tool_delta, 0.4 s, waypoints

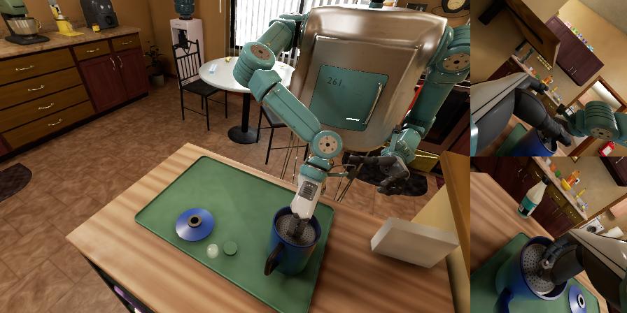R 177 503 332, -5 100 -1, -52 -3 -86, 23, tips 14 28 124, 23 66 126, 7 65 126. L 345 370 406, -98 -9 -15, -16 12 98, 96, tips 15 12 123, 21 -106 124, 4 -106 125. Camera 656, 2 63 77, 100 -3 0

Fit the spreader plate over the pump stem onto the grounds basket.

R499500480500501500490t501507499i500496499m500496499 L500500500
